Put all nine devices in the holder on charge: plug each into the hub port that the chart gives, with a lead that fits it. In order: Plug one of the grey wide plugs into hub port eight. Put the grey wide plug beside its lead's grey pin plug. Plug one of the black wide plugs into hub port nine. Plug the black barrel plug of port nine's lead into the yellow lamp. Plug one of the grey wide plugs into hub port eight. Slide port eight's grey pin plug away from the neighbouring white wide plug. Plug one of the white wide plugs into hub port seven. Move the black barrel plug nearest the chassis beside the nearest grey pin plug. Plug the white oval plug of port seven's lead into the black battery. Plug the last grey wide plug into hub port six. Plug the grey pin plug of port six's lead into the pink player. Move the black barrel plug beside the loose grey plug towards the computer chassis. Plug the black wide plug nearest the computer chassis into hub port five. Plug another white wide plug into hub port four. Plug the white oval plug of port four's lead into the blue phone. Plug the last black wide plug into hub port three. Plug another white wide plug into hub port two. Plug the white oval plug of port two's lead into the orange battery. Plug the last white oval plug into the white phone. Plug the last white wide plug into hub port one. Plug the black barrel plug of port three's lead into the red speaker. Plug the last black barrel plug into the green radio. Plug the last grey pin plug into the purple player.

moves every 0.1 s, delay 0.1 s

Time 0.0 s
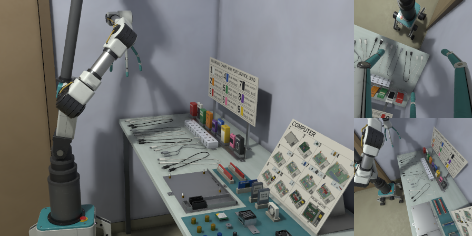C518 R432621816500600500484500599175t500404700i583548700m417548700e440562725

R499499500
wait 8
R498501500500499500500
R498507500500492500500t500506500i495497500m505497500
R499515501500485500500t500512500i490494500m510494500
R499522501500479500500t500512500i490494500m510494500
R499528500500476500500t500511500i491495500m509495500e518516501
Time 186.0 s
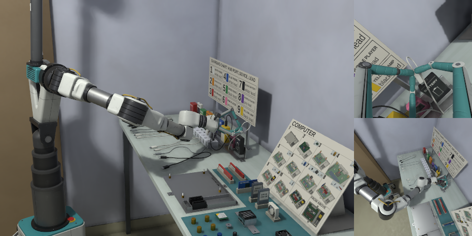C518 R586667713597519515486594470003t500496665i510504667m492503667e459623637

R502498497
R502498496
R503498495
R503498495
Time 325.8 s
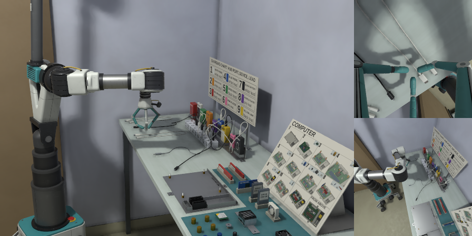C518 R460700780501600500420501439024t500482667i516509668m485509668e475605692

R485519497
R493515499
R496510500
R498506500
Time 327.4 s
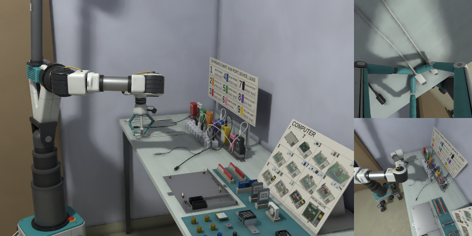C518 R455707779500600500421500439011t500490667i511506668m489506668e475610693

Rt500505500i501501500
Rt500505500
Rt500505500
Rt500505500
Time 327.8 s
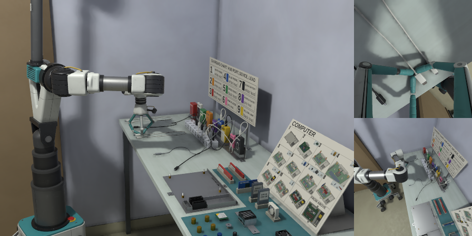C518 R455707779500600500421500439008t500496667i512507668m488506668e475610693

Rt500501500i498499499m502499499
Rt500502498i495497497m505497497
Rt500503497i492496496m508496496
hold
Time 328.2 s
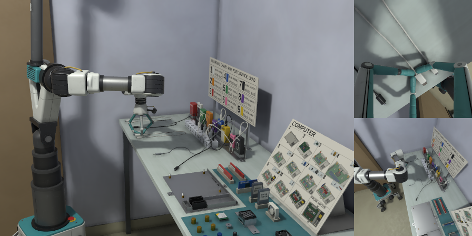C518 R455707779500600500421500439005t500498667i512506667m490505667e475610693

Ri494497498m504498498
Ri495497498
Rt500502499m503499499
R499500500
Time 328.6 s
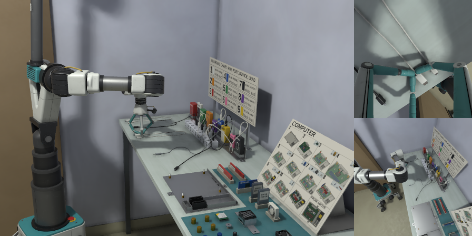C518 R455707779500600500421500439003t500499666i511506667m492504666e475610693

hold
hold
hold
hold
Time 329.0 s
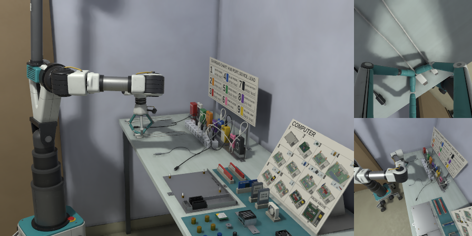C518 R455707779500600500421500439003t500499666i511506667m492504666e475610693

R499496500
R499492500
R499486500t500503499i494497498m504499498
R499480501t500502499i495498498m503499499
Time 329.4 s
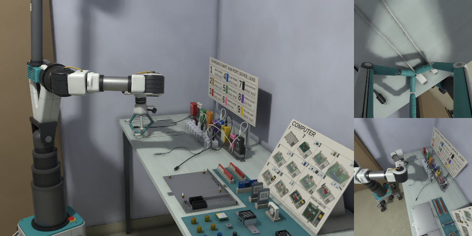C518 R455706779500600500420500439003t500499666i511506667m492504666e475609693

R498476501
R498475500t500502499i495497498
R498481500
hold
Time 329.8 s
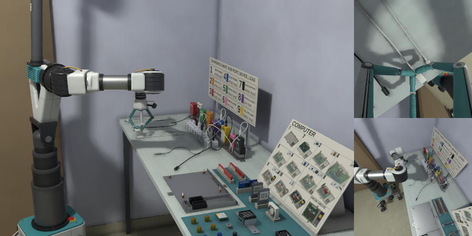C518 R455699779500600500421501439003t500499666i511506668m492504667e475606692

hold
R499498500
hold
hold
R505487503500501498500
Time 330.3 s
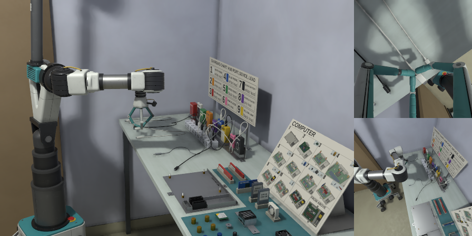C518 R455697779500600500421500439003t500499667i511506668m492504667e475605692

R512475505500501496500
R523465510501502490500
R532463513502503484500e498477506
R538466516503504480500
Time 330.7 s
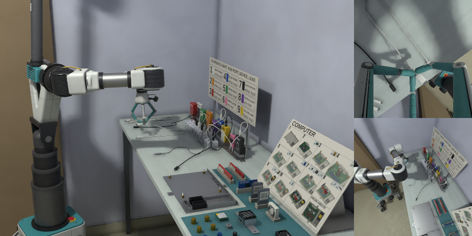C518 R460690781506600501420506441003t500499666i511506668m492504667e475602692

R540470516504504478500
R540475516504504477500
R539479516504504477500
R538483516505504476500
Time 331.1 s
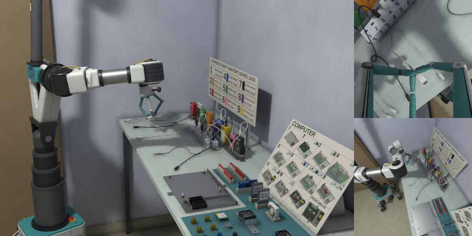C518 R475681786530595504421527445003t500499666i511506668m492504667e474596695

R538486515505504476500
R537488515506504476500
R537490515506504477500
R537492516506504477500e499506514
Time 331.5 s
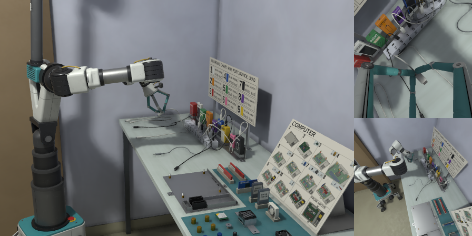C518 R490676792554584507429550451003t500499666i511506668m492504667e474595700

R538493516506503477500e498506517
R539495516506503477500
R539496516507503476500
R541499516507503476500
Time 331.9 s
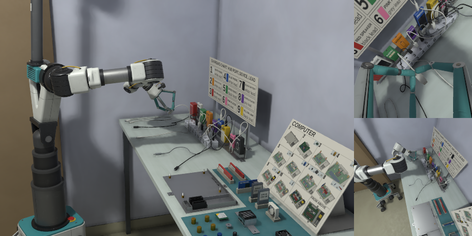C518 R504673797573567509442569457003t500499666i511506668m492504667e473597705

R542502517507502476500
R546506518507502477500
R547510519507501478500t500503499i494497497m504499498e496533519
R546515518505501480500t500504498m505498497e495540516
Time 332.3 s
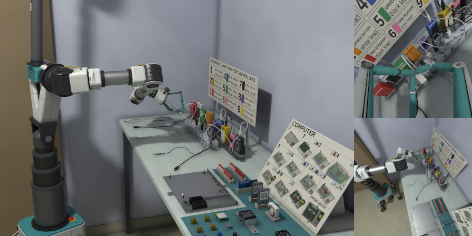C518 R520673802588546510460585464003t500499666i511506668m492504667e472603711

R542520516504500484500i493496496
R533521512
R523518508i494496497m504498499
R512511505
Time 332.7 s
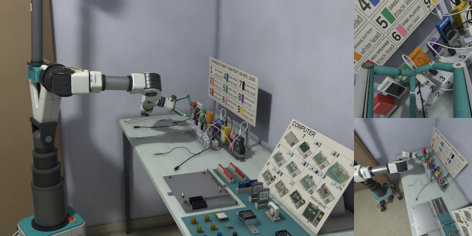C518 R534678807595530511474591468002t500499666i511506668m492504666e470615717

R505505502t500502499i495497497m503499499
hold
hold
hold
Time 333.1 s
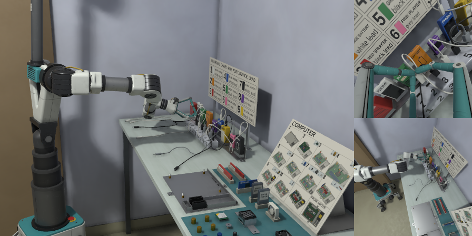C518 R537680808595530511475592468002t500499667i511506668m492504667e470617719

hold
hold
R498498500501501500500
R498499498502504501500
R497499497502506502500
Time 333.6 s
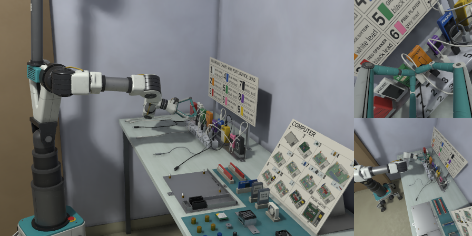C518 R537680808595530511475592469002t500499667i511506668m492504667e470617718

R498500496502507502500
R498501497502506502500
R499503499
R500503501
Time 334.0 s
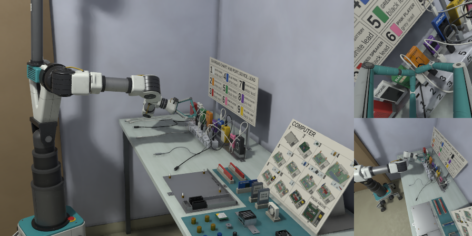C518 R536681807595532505471592473002t500499667i511506668m492504667e469618720

R501503502
R502504503
R502504503
R502504502
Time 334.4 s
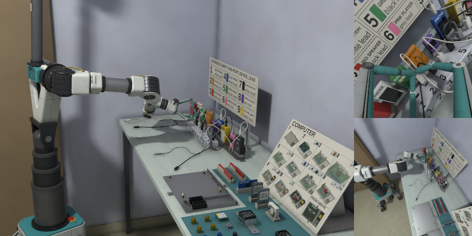C518 R537683807595532504470592474002t500499667i511506668m492504667e469620721

R502503502
R501503501
R500503501
R499502500
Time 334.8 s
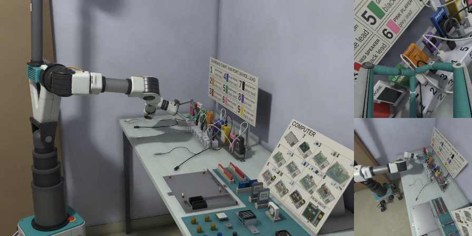C518 R538684808595532504470592474002t500499667i511506668m492504667e468621722

R498502500
R498502500t500504498i494497497m504499498
Ri493497497m505498498
Ri493497496m505498497
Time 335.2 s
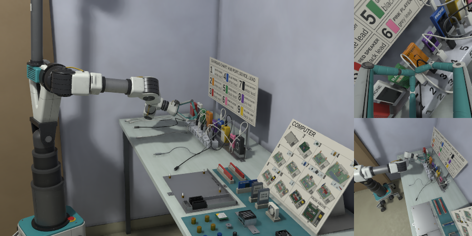C518 R538685808595532505470592474002t500499667i511505668m492503667e468621722

hold
hold
hold
hold
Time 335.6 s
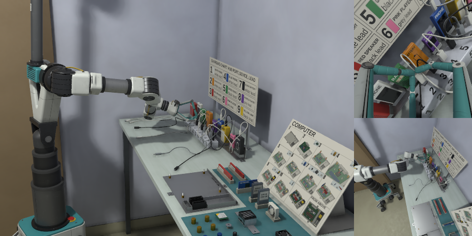C518 R538685808595532505470592474002t500499667i511505668m492503666e468621722

hold
R497501500499500501500
R496501501497500504500
R494501501496500506500
R492501502496501508500
R491502502496501508500
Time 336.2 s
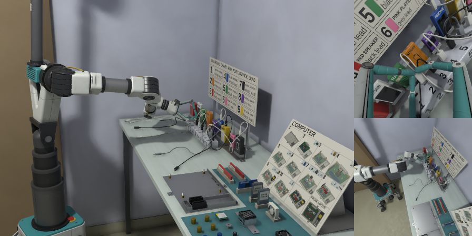C518 R538685808593535504467590472002t500499667i511505668m492503666e468621722

R491502502495501509500
R491503502495501509500
R492503501495501509500
R493505501496501507500
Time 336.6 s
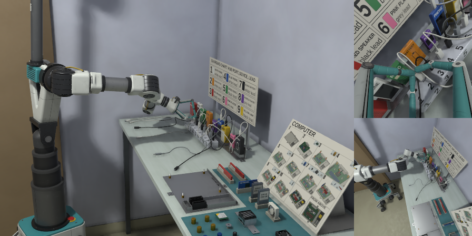C518 R536686808590544501459585468002t500499667i512503668m492503666e468618723

R495507500
R496509500
R497510499
R497511498
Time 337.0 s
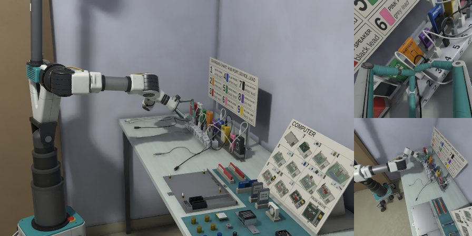C518 R534687808587549499453582466003t500499667i513502668m492502666e468618724

R497512498
R498513498e498504501
R498515498i490501496
R498514498
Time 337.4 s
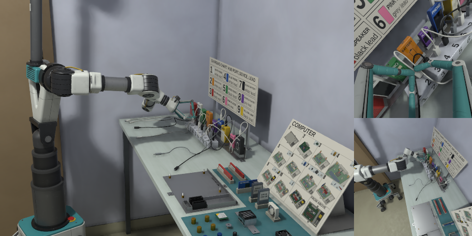C518 R534688808587549499453582466004t500498667i514501668m491502666e468618724

hold
hold
R499506499i491500496
R499501500500500500500t500500498i494501497m503503499
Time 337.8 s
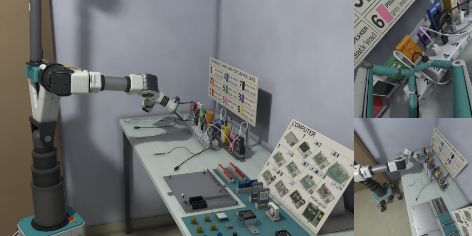C518 R534689808587549499453582466004t500498667i514500668m492501666e467618725

R499500500t500491500i499504499m497506501
Rt500485501i502506500m493508502
R498499500t500486502i503507500m493509502
Rt500492501i503508501m492509503
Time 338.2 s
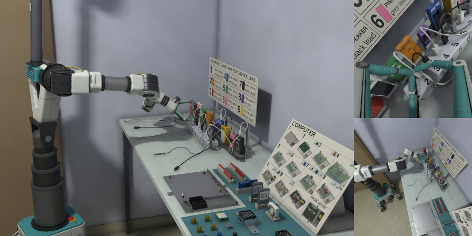C518 R534689808587550499453581467011t500489667i514502667m490502665e468618724

R496500501t500498500i502508501m492509503
R495500501m493509503
R493500501i500506501m493508503
R492500501m494508503
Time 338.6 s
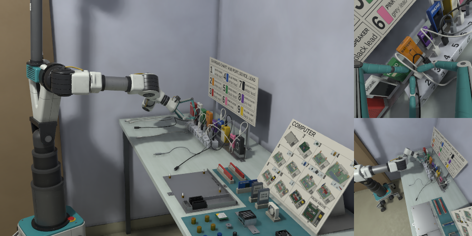C518 R534688808587550499453582467023t500482667i517509667m486507666e468617724

R490499501
R488497500i499499501
R486495500i499497500
R484493500i499496500m497506502
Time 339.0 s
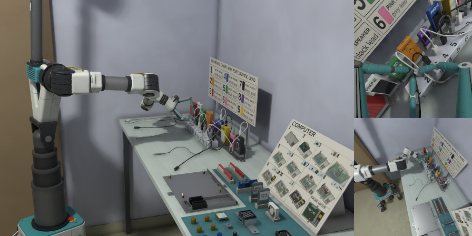C518 R532687808587550499453582467027t500482667i516513668m483510668e468617724

R483492500m499504502
R482489500m500502501
R484481499m503496499
R484474497500500501500m503495498
